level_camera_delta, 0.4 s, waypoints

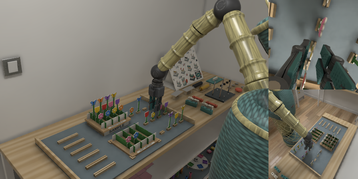R 161 728 1322, 0 100 1, 71 1 -70, 24. Base. Camera 833, 2 42 91, 100 -5 0

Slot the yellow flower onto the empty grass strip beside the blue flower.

R499539500499501501490
